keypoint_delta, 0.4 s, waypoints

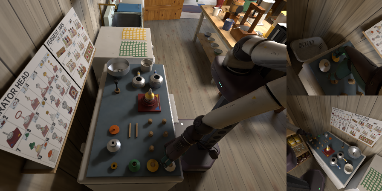R 162 709 208, -2 100 -1, -87 -2 -50, 68, tips 15 5 125, 24 88 125, 7 88 126, -10 40 66, -21 39 59. Base. Camera 801, 3 77 64, 100 -4 0

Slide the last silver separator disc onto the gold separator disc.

R500560492503500502495499498t500500500i500500500m500500500r500500499l500500499 B500500500
